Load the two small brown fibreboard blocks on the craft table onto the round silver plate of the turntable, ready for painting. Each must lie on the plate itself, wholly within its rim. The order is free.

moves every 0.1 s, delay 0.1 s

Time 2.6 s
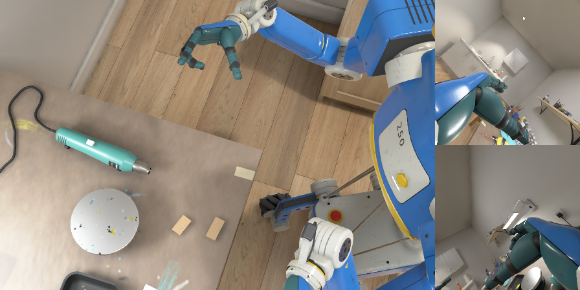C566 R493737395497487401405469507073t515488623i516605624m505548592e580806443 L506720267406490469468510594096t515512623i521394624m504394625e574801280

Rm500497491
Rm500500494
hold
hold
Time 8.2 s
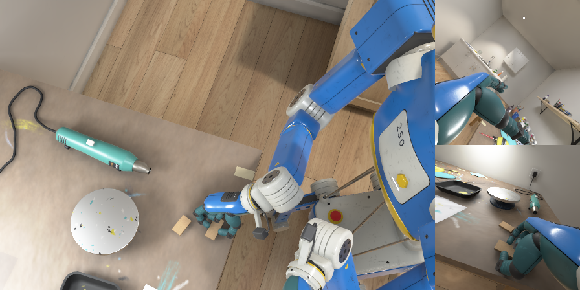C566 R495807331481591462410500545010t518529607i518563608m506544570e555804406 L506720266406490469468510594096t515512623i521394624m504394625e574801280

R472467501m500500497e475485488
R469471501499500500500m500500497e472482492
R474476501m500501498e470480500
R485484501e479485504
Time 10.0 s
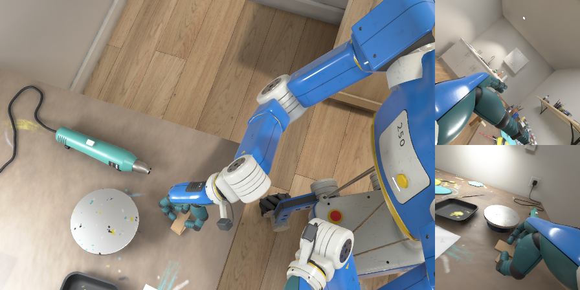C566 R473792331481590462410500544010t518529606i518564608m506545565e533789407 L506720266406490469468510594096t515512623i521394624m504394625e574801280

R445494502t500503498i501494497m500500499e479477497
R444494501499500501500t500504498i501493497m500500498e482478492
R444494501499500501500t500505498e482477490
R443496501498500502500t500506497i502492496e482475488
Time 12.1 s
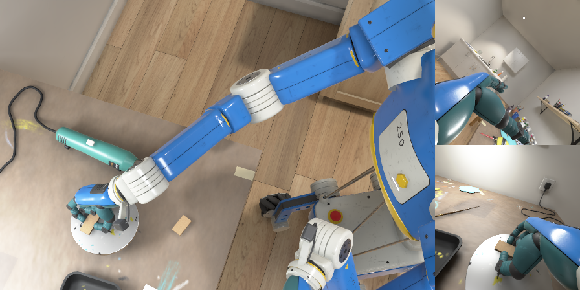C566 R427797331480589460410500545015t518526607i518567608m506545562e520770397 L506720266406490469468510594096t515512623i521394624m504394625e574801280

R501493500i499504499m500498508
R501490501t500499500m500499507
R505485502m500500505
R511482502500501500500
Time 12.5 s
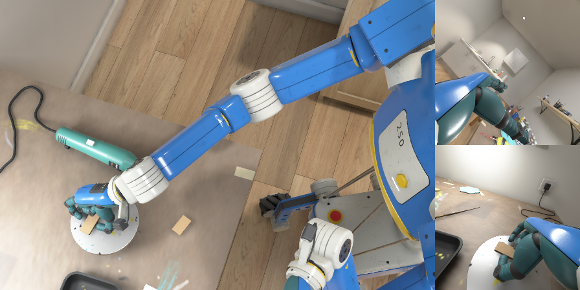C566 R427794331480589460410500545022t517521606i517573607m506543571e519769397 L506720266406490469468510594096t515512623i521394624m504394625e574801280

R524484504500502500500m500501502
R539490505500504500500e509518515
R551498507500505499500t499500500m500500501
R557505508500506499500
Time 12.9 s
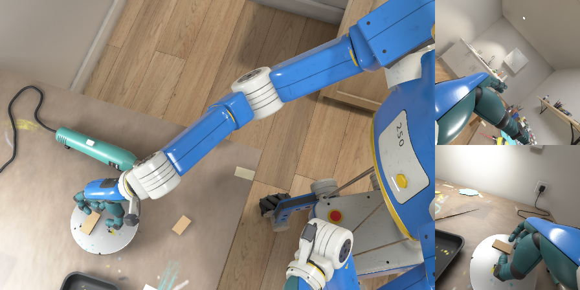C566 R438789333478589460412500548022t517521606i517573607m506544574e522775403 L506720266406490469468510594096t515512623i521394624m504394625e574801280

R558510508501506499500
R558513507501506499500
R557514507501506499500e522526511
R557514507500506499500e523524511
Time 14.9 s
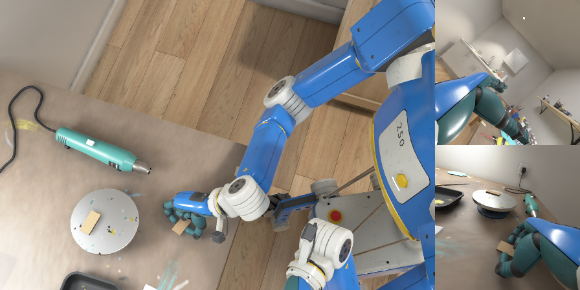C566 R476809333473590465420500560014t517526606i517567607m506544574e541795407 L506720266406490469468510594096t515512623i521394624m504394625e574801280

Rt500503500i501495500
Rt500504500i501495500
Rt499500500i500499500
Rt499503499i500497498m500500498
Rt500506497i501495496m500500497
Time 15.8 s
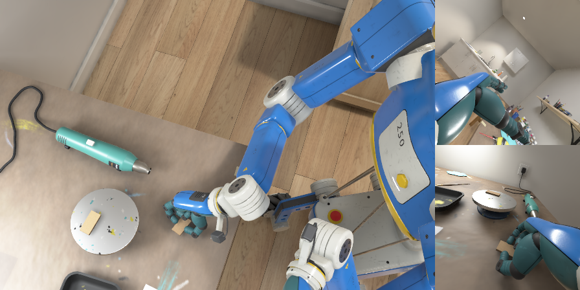C566 R476808333473590465420500560010t518529606i518564608m506544570e540795406 L506720266406490469468510594096t515512623i521394624m504394625e574801280

R487471500m500500497
R479468502m500500497e476478497
R476470501t500502499i501496499e474475499
R479474502e478477500
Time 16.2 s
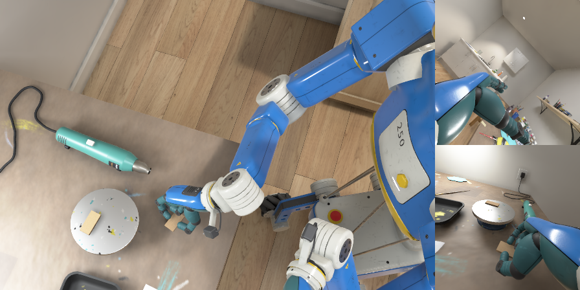C566 R470797333473590465420500560010t517528606i518563608m506544567e532787405 L506720266406490469468510594096t515512623i521394624m504394625e574801280

R488484501e488487499
hold
hold
hold
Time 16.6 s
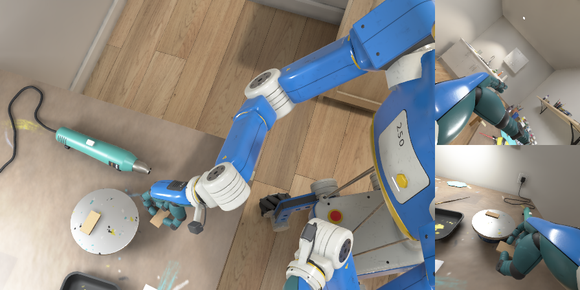C566 R465792333473590465420500560010t518529606i518564608m506544566e529784405 L506720266406490469468510594096t515512623i521394624m504394625e574801280

R490499501
R478498501
R465497502499500501500
R459496502t500502499i500495498m500501499
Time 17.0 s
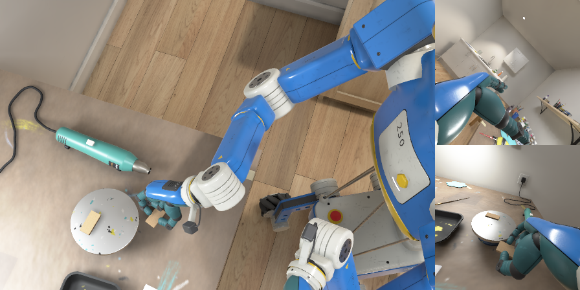C566 R461792333473590465420500560010t518529606i518564608m506544566e528783404 L506720266406490469468510594096t515512623i521394624m504394625e574801280

R456498503t500503499m500501498
R460501502t500504498i501494497e488482493
R472507502t500505498i501493497m500501498
R484512502t500506497
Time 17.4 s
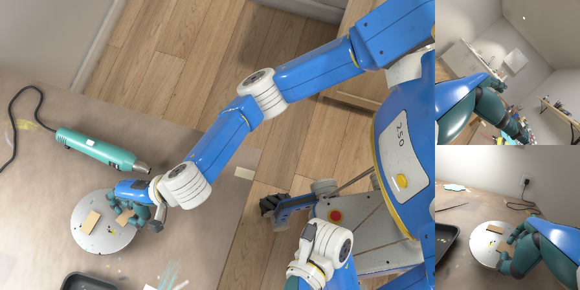C566 R443792334473590464420500560010t518529607i518563608m506545564e522775401 L506720266406490469468510594096t515512623i521394624m504394625e574801280

R495512501i501492496
R499509501t500504497i501494497
R501504501t500502498i501496498
Ri501495498m500499501
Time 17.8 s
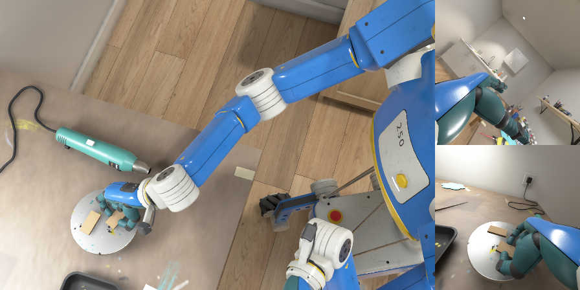C566 R441796334473589464420500560010t518529606i518564608m506545563e523776401 L506720266406490469468510594096t515512623i521394624m504394625e574801280

Rt499503499
Ri501493497m501500500
Rt499504499m500500499
Rt500502499i501496498
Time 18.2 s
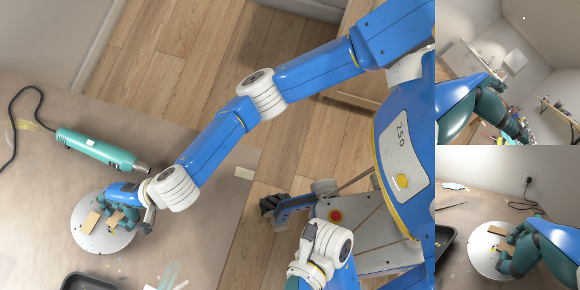C566 R441797334473589464420500560010t519529606i518564608m507545564e523776401 L506720266406490469468510594096t515512623i521394624m504394625e574801280

R501500501t500500499i501500500m499500500
R501499501t500498500i500502500m500500501
R500498501t499495500i499505500
R500497501t498493500i498509499m500499503
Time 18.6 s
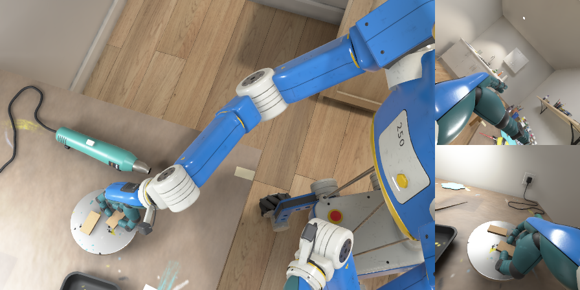C566 R441797334473589464420500560012t519528606i518565608m506545564e523776401 L506720266406490469468510594096t515512623i521394624m504394625e574801280

R501496500t499494501m500499506
R501493500t499497500i499504499m500500506
R501490500m500500506
R503485502i500499500m500500505
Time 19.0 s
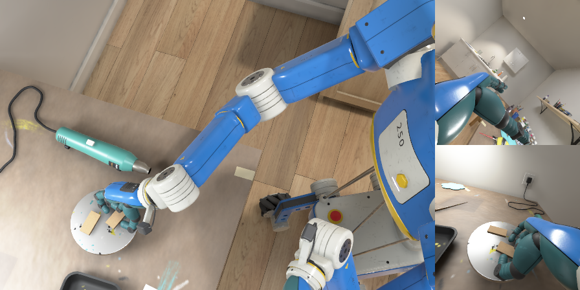C566 R441795334473589464420500560022t517522606i517573607m506544570e523775401 L506720266406490469468510594096t515512623i521394624m504394625e574801280

R506481504
R513475507m500500502
R524471512
R534469517e501504518
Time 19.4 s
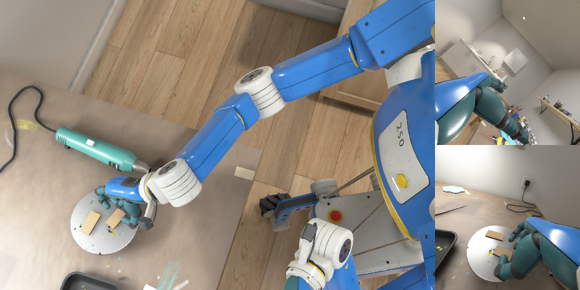C566 R444788335473589464420500560021t517522606i517572607m506544574e522775403 L506720266406490469468510594096t515512623i521394624m504394625e574801280

R541470520e503506521
R543472521e504507519
R545474522e505507517
R539476520
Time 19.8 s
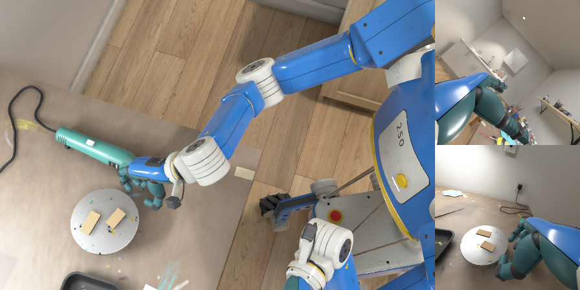C566 R459777343472589464420499560021t517522606i517572607m506544574e524778411 L506720267406490469468510594096t515512623i521394624m504394625e574801280

R531480515e498497514
R523484510e486476527
R513491506e485473526
R505496504500500499500e491483515
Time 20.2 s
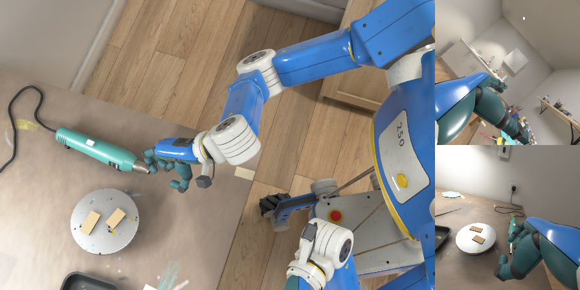C566 R470770348472589464420499560021t517522606i517572607m506544574e522775416 L506720266406490469468510594096t515512623i521394624m504394625e574801280

hold
hold
hold
hold
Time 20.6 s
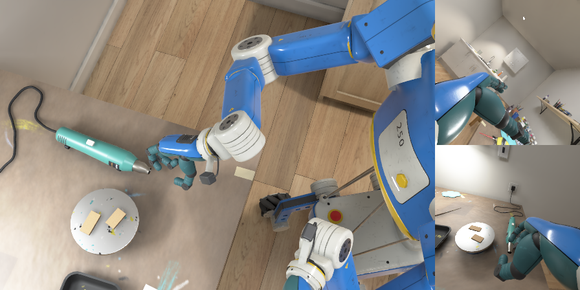C566 R471770349473589464420500560021t517522606i517572607m506544574e520771420 L506720266406490469468510594096t515512623i521394624m504394625e574801280

hold
hold
hold
hold
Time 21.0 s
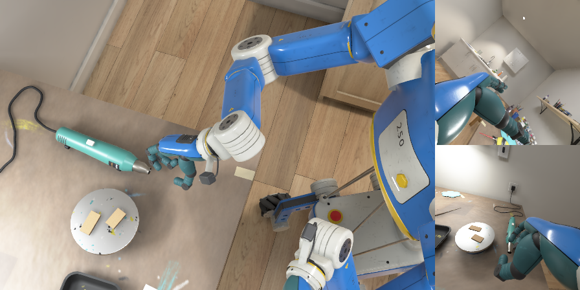C566 R471770349473589464420500560021t517522606i517572607m506544574e520771420 L506720267406490469468510594096t515512623i521394624m504394625e574801280

hold
hold
hold
hold
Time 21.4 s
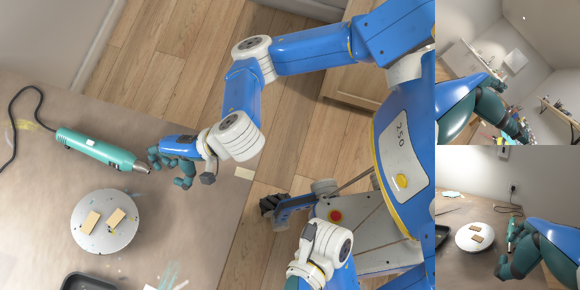C566 R471770349473589464420500560021t517522606i517572607m506544574e520771420 L506720267406490469468510594096t515512623i521394624m504394625e574801280

done
